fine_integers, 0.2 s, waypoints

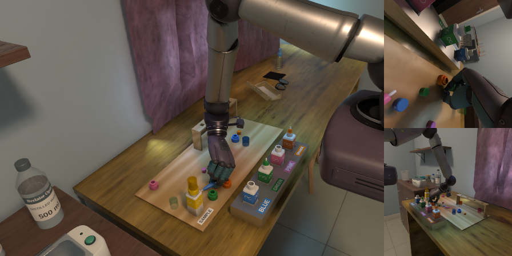R 433 88 23, 21 45 -87, -90 44 0, 0, tips 15 37 124, 16 58 126, 6 44 72, -10 40 64, -21 40 58. Base. Camera 61 619 635, 53 -65 -54, -81 -58 -9
43262,8754,2300,-14220,22696,3788,0,1532,3654,12414,1588,5811,12562,628,4397,7210,-980,4011,6389,-2116,3957,5811,0,0,0

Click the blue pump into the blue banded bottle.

40387,9262,7336,-13735,26521,1214,0,1535,4227,12312,1714,5073,12456,629,4393,6770,-980,4011,6089,-2090,3984,5470,-70,-21,1
